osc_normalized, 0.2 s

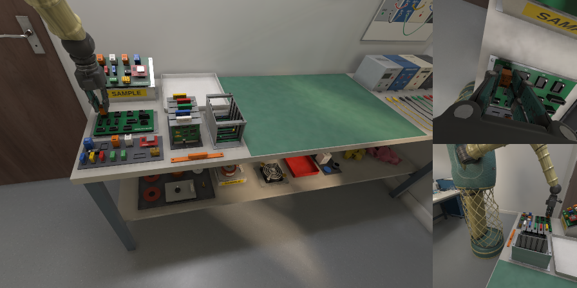R 821 -69 72, -1 0 -100, 13 -99 0, 21. Base. Camera 112 -412 580, 69 -13 -71, -9 -99 9

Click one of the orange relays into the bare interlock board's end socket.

[0.001, -0.002, -0.067, 0.000, 0.000, 0.000, 0.81, 0.000, 0.000, 0.000]
